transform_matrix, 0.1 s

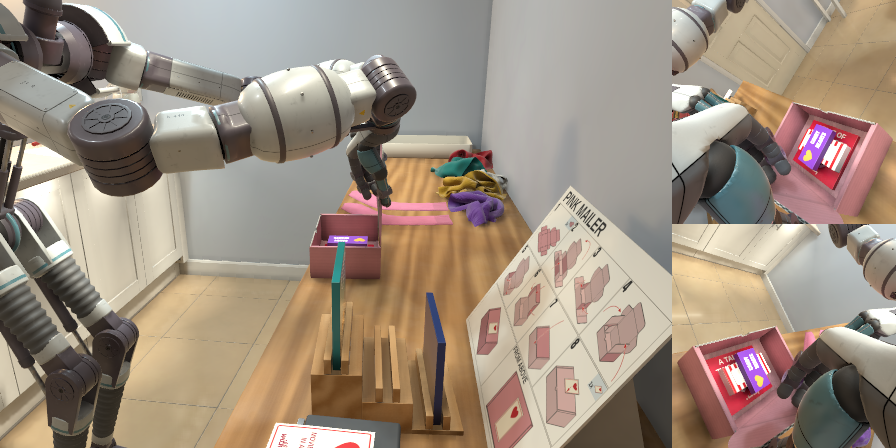R 854 -71 198, 25 15 -96, -52 85 0, 48, tips 21 24 153, 30 92 154, 6 92 154. L 831 181 200, 27 -9 -96, 35 94 1, 47, tips 21 -24 153, 30 -91 154, 6 -92 155. Base. Camera 934 -1098 476, -15 94 -32, 99 16 -1
right matrix: -0.818 -0.520 0.247 0.854 -0.498 0.854 0.148 -0.071 -0.289 -0.002 -0.957 0.198; gripper: 0.048; thumb: 0.021 0.024 0.153; index: 0.030 0.092 0.154; middle: 0.006 0.092 0.154
left matrix: -0.896 0.353 0.270 0.831 0.341 0.936 -0.091 0.181 -0.284 0.010 -0.959 0.200; gripper: 0.047; thumb: 0.021 -0.024 0.153; index: 0.030 -0.091 0.154; middle: 0.006 -0.092 0.155
base: 0.000 0.000 0.000

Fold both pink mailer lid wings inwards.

right matrix: -0.887 -0.372 0.275 0.849 -0.339 0.927 0.161 -0.066 -0.315 0.049 -0.948 0.200; gripper: 0.047; thumb: 0.022 0.024 0.153; index: 0.030 0.092 0.155
left matrix: -0.937 0.194 0.291 0.826 0.170 0.980 -0.105 0.176 -0.306 -0.048 -0.951 0.202; gripper: 0.046; thumb: 0.022 -0.024 0.153; index: 0.030 -0.091 0.155; middle: 0.006 -0.091 0.154
